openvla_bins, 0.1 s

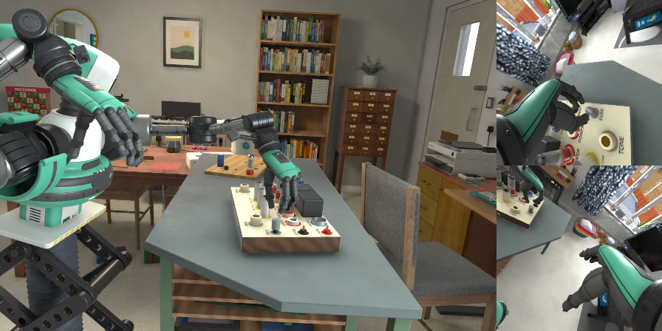R -247 -18 633, -4 97 24, 99 8 -14, 96, tips 15 -12 123, 21 106 124, 4 106 125, -13 107 122, -28 104 102. L 73 100 916, -6 97 24, -67 -22 71, 20, tips 18 -29 124, 23 -66 125, 5 -63 124, -10 -42 56, -22 -42 51. Base. Camera 433, 5 -97 -24

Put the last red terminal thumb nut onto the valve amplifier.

128 128 128 128 128 128 255 128 128 128 128 128 128 128 128 128 128 128 128 128 128 128 128 113 136 128 125 127 63 127 129 128 128 128 128 128 128 128 128 128 130 128 128 129 128 128 128
